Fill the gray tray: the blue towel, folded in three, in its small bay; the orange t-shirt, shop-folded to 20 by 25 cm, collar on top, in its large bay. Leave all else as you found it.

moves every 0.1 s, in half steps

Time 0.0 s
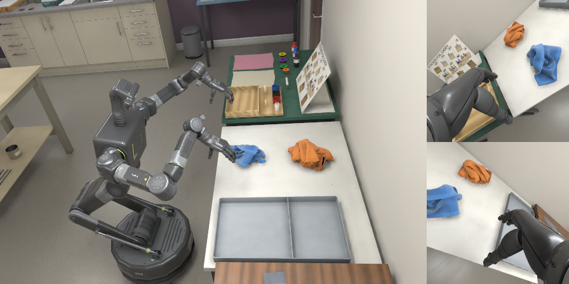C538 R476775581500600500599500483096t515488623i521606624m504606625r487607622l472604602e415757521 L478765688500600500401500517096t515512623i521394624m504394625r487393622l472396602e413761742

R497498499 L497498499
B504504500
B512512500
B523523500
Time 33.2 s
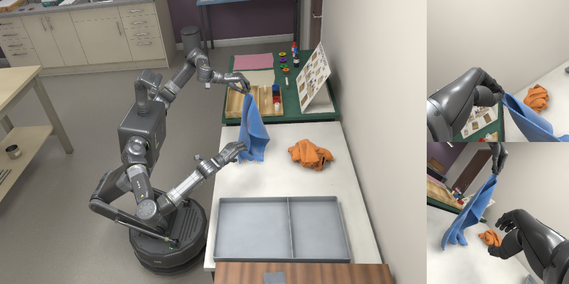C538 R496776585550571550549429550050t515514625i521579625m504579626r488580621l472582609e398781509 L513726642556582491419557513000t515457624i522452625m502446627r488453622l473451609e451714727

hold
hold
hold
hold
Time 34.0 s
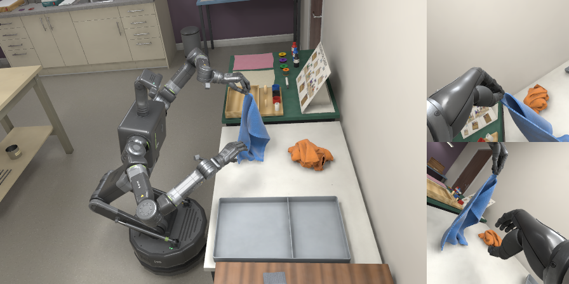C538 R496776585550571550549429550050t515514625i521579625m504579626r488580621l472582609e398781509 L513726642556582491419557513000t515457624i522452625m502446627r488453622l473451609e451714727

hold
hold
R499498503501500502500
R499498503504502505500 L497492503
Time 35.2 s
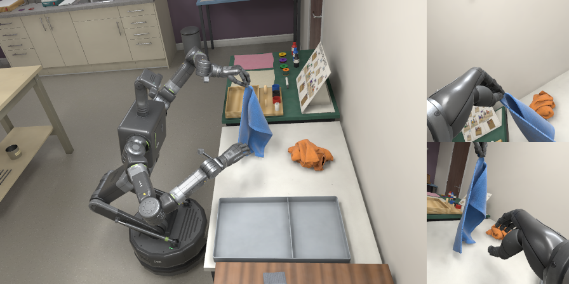C538 R497778588534570562571437532050t515514625i521579625m504579626r488580621l472582609e401779509 L514716642561579490422561513000t515457624i522452625m502446627r488453622l473451609e449712727

R505504511517506525500 L500466504499500494500
R505504511517508525500 L500466504499502494500e493490499
R504504509519508524500 L502468504498502494500e493490499
R504506509519506524500 L500468504498500494500
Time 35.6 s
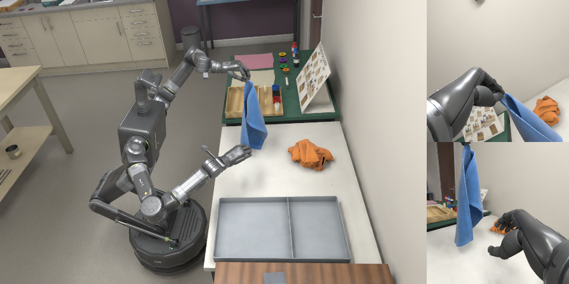C538 R498779590525567570582448521050t515514625i521579625m504579626r488580621l472582609e403778510 L514710643564576489425565513000t515457624i522452625m502446627r488453622l473451609e448710727

R504506509519506524500 L500468504
R504506509517506525500 L500466504499500494500
R504506509517506525500 L502466504499500494500
R504506509519506524500 L500466504499500494500
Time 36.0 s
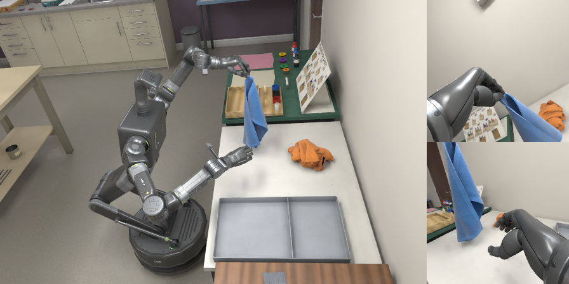C538 R499781592516561578592462511050t515514625i521579625m504579626r488580621l472582609e404778511 L515703643567574489427568513000t515457624i522452625m502446627r488453622l473451609e447709726

R504504509519506524500 L500466504498500494500
R504506509519506524500 L500466504498500494500
R504504509518506523500 L500468504
R503504507515506520500 L500472504500500496500
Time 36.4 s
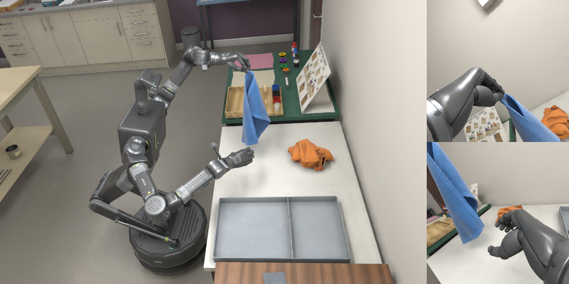C538 R500782594510552585597477503050t515514625i521579625m504579626r488580621l472582609e406779512 L516697644569572488429570512000t515457624i522452625m502446627r488453622l473451609e447708725

R502502506511504515500 L499480503
R500500504506502508500 L498488501
hold
hold
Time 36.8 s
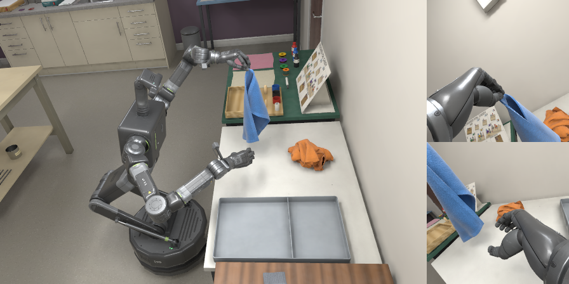C538 R500782595508549587598483501050t515514625i521579625m504579626r488580621l472582609e407779512 L516695644569571488430570512000t515457624i522452625m502446627r488453622l473451609e447707725

hold
hold
L497498503
Le494496502
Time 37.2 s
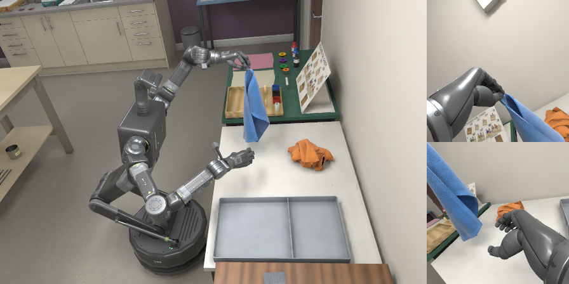C538 R500782595508549587598482501050t515514625i521579625m504579626r488580621l472582609e407779512 L516695644570571488430570512000t515457624i522452625m502446627r488453622l473451609e447707725

hold
hold
hold
hold
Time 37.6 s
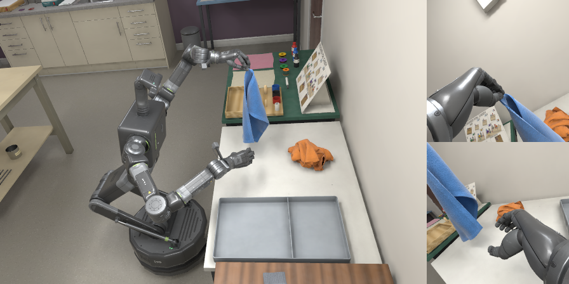C538 R500782595508549587598482501050t515514625i521579625m504579626r488580621l472582609e407779512 L516695644570571488430570512000t515457624i522452625m502446627r488453622l473451609e446706725

hold
hold
hold
hold
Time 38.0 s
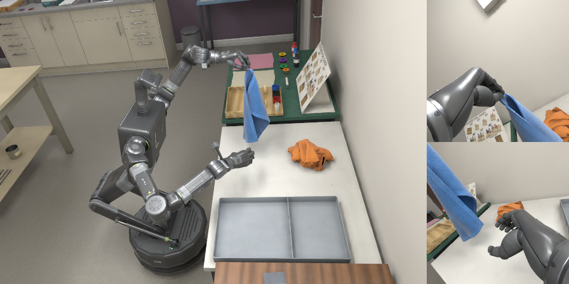C538 R500782595508549587598482501050t515514625i521579625m504579626r488580621l472582609e407779512 L516695644570571488430570512000t515457624i522452625m502446627r488453622l473451609e446706725

hold
hold
hold
hold
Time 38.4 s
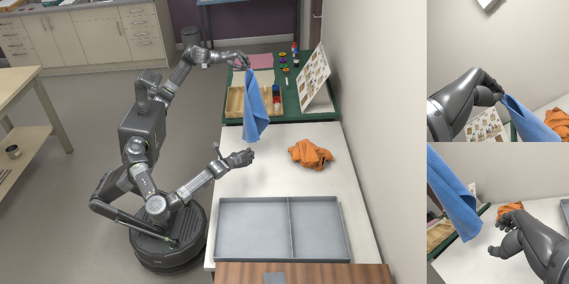C538 R500782595508549587598482501050t515514625i521579625m504579626r488580621l472582609e407779512 L516695644570571488430570512000t515457624i522452625m502446627r488453622l473451609e446706725

hold
hold
hold
hold
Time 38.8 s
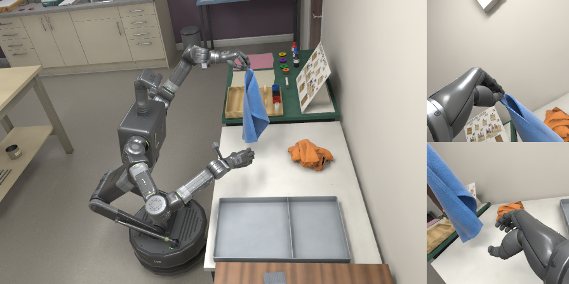C538 R500782595508549587598482501050t515514625i521579625m504579626r488580621l472582609e407779512 L516695644570571488430570512000t515457624i522452625m502446627r488453622l473451609e446706725

hold
hold
hold
hold
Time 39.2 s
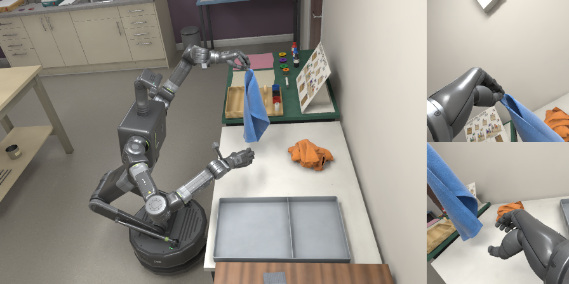C538 R500782595508549587598482501050t515514625i521579625m504579626r488580621l472582609e407779512 L516695644570571488430570512000t515457624i522452625m502446627r488453622l473451609e446706725

hold
hold
hold
hold
hold
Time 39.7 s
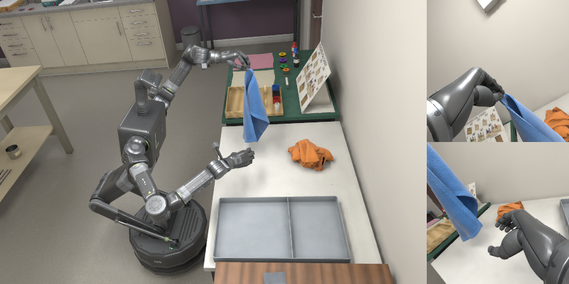C538 R500782595508549587598482501050t515514625i521579625m504579626r488580621l472582609e407779512 L516695644570571488430570512000t515457624i522452625m502446627r488453622l473451609e446706725

hold
hold
hold
hold
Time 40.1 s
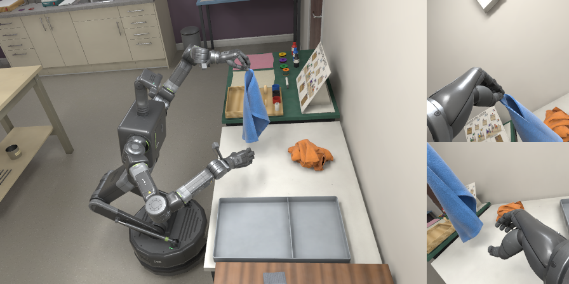C538 R500782595508549587598482501050t515514625i521579625m504579626r488580621l472582609e407779512 L516695644570571488430570512000t515457624i522452625m502446627r488453622l473451609e446706725

hold
hold
hold
hold
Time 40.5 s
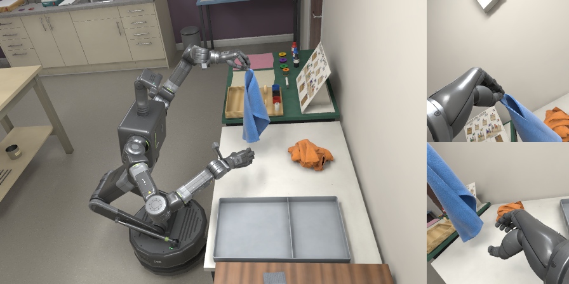C538 R500782595508549587598482501050t515514625i521579625m504579626r488580621l472582609e407779512 L516695644570571488430570512000t515457624i522452625m502446627r488453622l473451609e446706725

R499498503 L497496503499506498500
R501500506501498502500 L497496503499512498500
R502500510501496502500 L498498505500520500500
R503500512502494504500 L501498506498524501500
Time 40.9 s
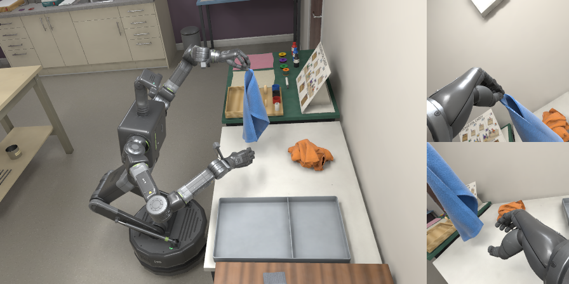C538 R500782595507549587599483502050t515514625i521579625m504579626r488580621l472582609e408780513 L515695644569571484432571517000t515457624i522452625m502446627r488453622l473451609e446708728

R504500509502494504500 L501498506498528501500
R504500509502494504500 L500498504500530500500
R504500509500494504500 L498498505500530500500
R505500511 L498496505500530500500
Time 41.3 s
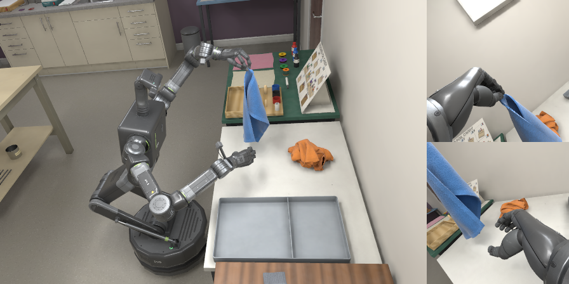C538 R501783597502548588599486506050t515514625i521579625m504579626r488580621l472582609e410781514 L516695644564571470436571530000t515457624i522452625m502446627r488453622l473451609e447714733

R503500512502496504500 L498496505500530500500
R502502510502494504500 L500498504500530500500e503522518
R504502509502494504500 L499498503500528500500
R504500509502494504500 L500498504498528501500
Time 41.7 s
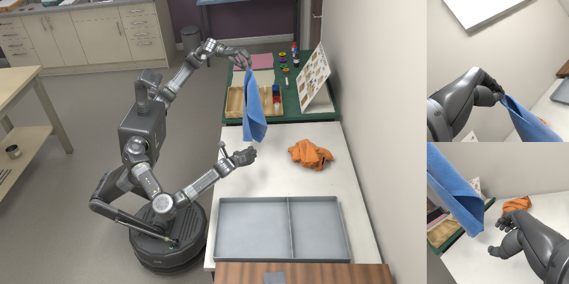C538 R502784599497547588599489510050t515514625i521579625m504579626r488580621l472582609e413782516 L516695644556571457444570544000t515457624i522452625m502447627r488453622l473451609e448718737

R504500509502494504500e515498509 L499498503498530501500
R504500509502494504500 L500498504500530500500
R505500511501494502500 L502498504499528498500
R504502509502496504500 L502498504499528498500
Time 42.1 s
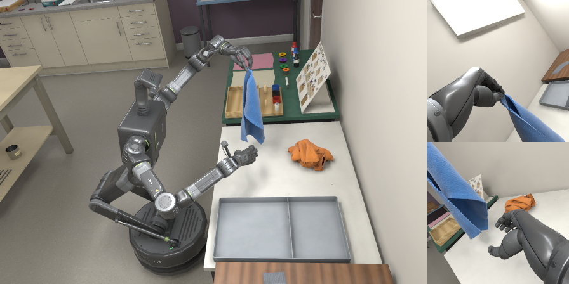C538 R503784601493546588599491513050t515514625i521579625m504579626r488580621l472582609e415782518 L516695644547571448452570552000t515457624i522451625m502447626r488453622l473451609e450723738

R502502510502496504500 L499496503499530498500
R502500510502494504500 L499496503500530500500
R504500509502494504500 L499498503500530500500
R504500509502494504500 L500500500500530500500
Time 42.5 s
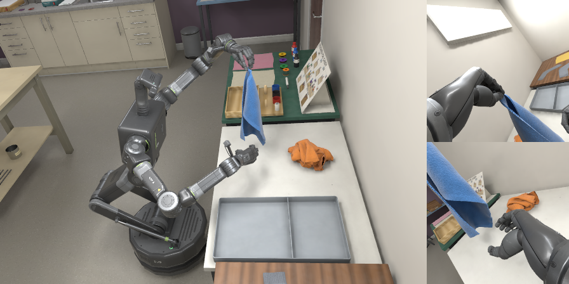C538 R504785603488545588598493517050t515514625i521579625m504579626r488580621l472582609e418783520 L516695644536571439464571561000t516457624i522451625m502447626r488453622l473451609e455729736

R504500509502494504500 L500498500500530500500
R502500510 L501498502500528500500
R504500509500496504500 L501498502500528500500
R502500510500494504500 L500498500500530500500
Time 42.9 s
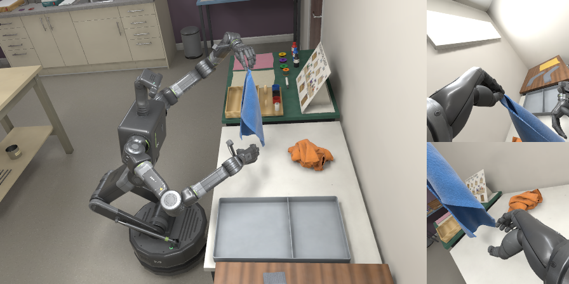C538 R505785605483544588598496521050t515514625i521579625m504579626r488580621l472582609e420783522 L516695644521571432478571567000t516457624i522451625m502447626r488453622l473451609e460732730

R504500509502494504500 L500498500500530500500
R504502509502494504500 L500498500500528500500e517490458
R504502509502494504500 L500498500500528500500
R502500510501494502500 L500496500500528500500
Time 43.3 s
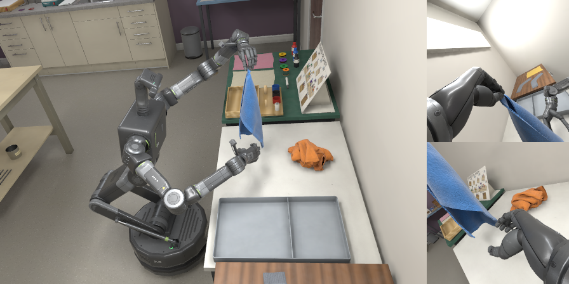C538 R506786607478543588597499525050t515514625i521579625m504579626r488580621l472582609e423784525 L516695644508570429492571570000t516457624i522451625m502448626r488453622l473451609e463731722

R501500508501496502500 L500498500500524500500
L498498501502516499500
R501498502 L496498502502508499500
R498496501500500500500
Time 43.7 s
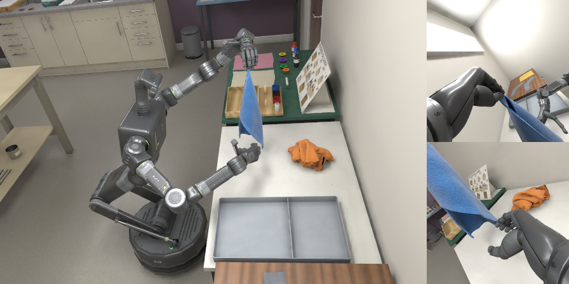C538 R507786608477542587597499526050t515514625i521579625m504579626r488580621l472582609e425784526 L516695644501571429499571571000t516457624i522451625m503448626r488453622l473451609e464729715

hold
R498498501
hold
hold
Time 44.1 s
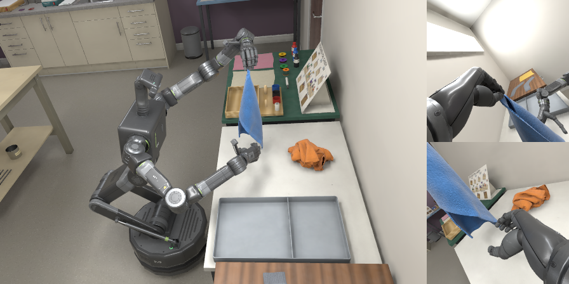C538 R507786608477542587597499526050t515514625i521579625m504579626r488580621l472582609e425784526 L516695644501571429499571571000t516457624i522451625m503448626r488453622l473451609e464729715

L497496499
L497496497
hold
hold
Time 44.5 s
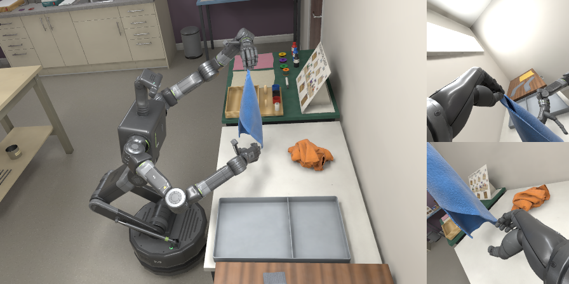C538 R506786608477542587597499526050t515514625i521579625m504579626r488580621l472582609e425784526 L516695644501571430499570571000t516457624i522451625m503448626r488453622l473451609e464729715

hold
hold
hold
hold
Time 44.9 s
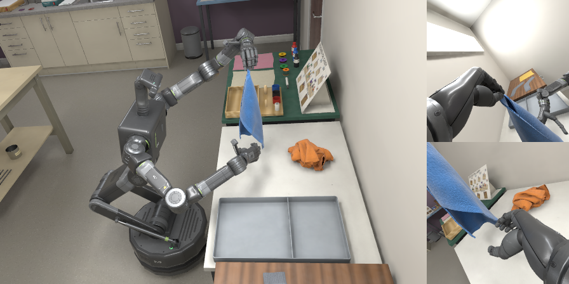C538 R506786608477542587597499526050t515514625i521579625m504579626r488580621l472582609e425784526 L516695644501571430499570571000t516457624i522451625m503448626r488453622l473451609e465729715

hold
hold
hold
hold
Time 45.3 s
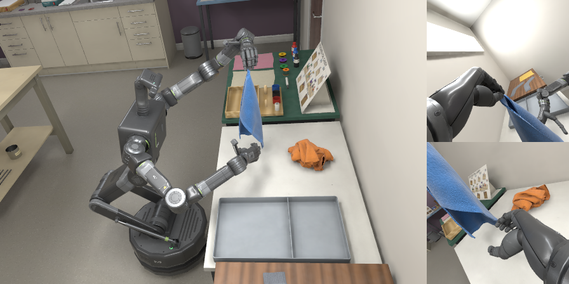C538 R506786608477542587597499526050t515514625i521579625m504579626r488580621l472582609e425784526 L516695644501571430499570571000t516457624i522451625m503448626r488453622l473451609e465729715

hold
hold
hold
hold
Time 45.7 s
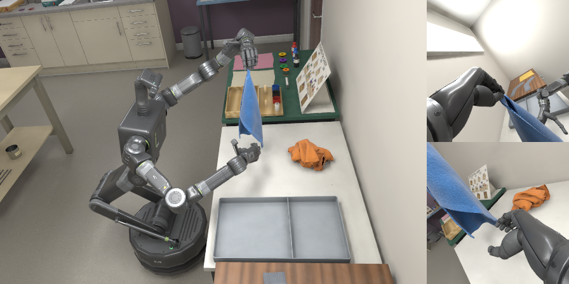C538 R506786608477542587597499526050t515514625i521579625m504579626r488580621l472582609e425784526 L516695644501571430499571571000t516457624i522451625m503448626r488453622l473451609e464729715

hold
hold
hold
hold
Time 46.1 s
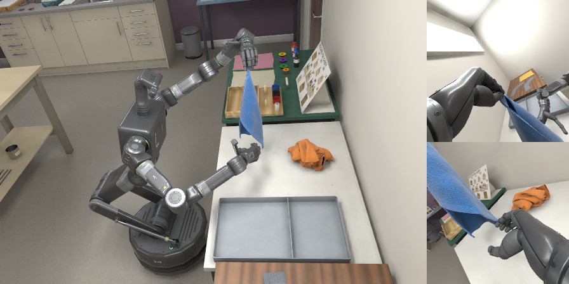C538 R506786608477542587597499526050t515514625i521579625m504579626r488580621l472582609e425784526 L516695644501571429499571571000t516457624i522451625m503448626r488453622l473451609e464729715

hold
hold
hold
hold
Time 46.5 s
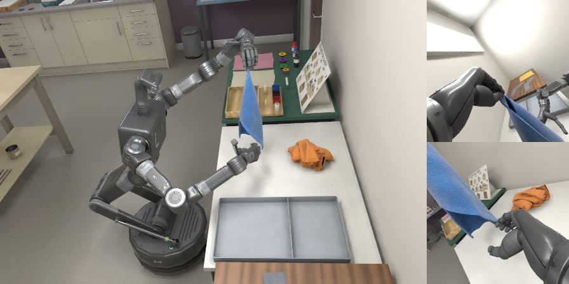C538 R506786608477542587597499526050t515514625i521579625m504579626r488580621l472582609e425784526 L516695644501571429499571571000t516457624i522451625m503448626r488453622l473451609e464729715

hold
hold
hold
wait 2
R491496510500504500500
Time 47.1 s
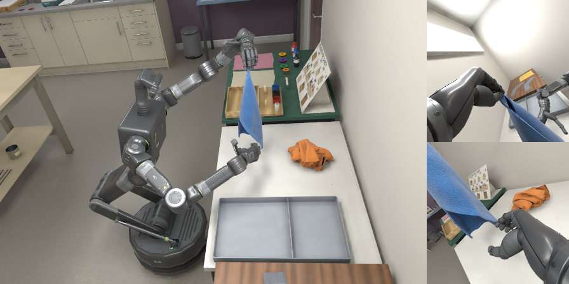C538 R506786608477542588597499526050t515514625i521579625m504579626r488580621l472582609e425784526 L516695644501571430499570571000t516457624i522451625m503448626r488453622l473451609e464729715

R485494522500510500500
R476492534500516500500
R471490543500522500500
R468490548500524500500
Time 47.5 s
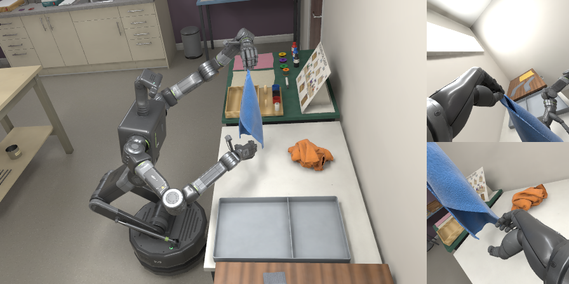C538 R503785615487542590599500514050t515514625i521579625m504579626r488580621l472582609e422782523 L516695644501571429499571571000t516457624i522451625m503448626r488453622l473451609e464729715

R471492549500524500500
R475494548500524500500e505462491
R478494546500524500500e511476500
R484494544500520500500e514502512
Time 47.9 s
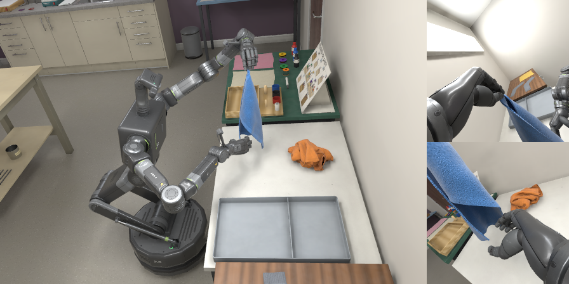C538 R498784624502543590600500498050t515514625i521579625m504579626r488580621l472582609e422775521 L516695644501571429499571571000t516457624i522451625m503448626r488453622l473451609e465729714

R489496541502518499500e518522523
R495498539e520526526
R499502538e522522526
R500502537500502500500
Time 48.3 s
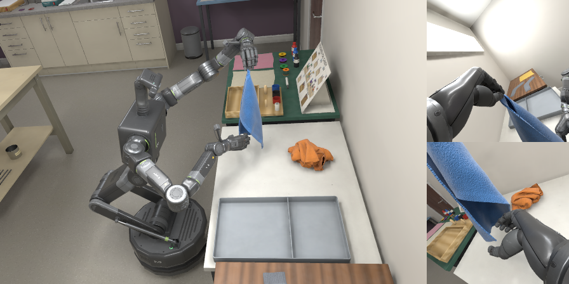C538 R498784632507542590600499492050t515514625i521579625m504579626r488580621l472582609e426780525 L516695644501571429499571571000t516457624i522451625m503448626r488453622l473451609e465729714

R500508537
R500508535
R501508532
R500508526
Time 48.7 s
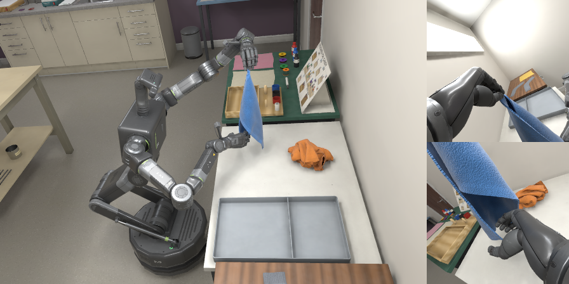C538 R499786639508542590600499492050t515514625i521579625m504579626r488580621l472582609e430783531 L516695644501571429499571571000t516457624i522451625m503448626r488453622l473451609e465729714

R500506520
hold
R499500503
hold
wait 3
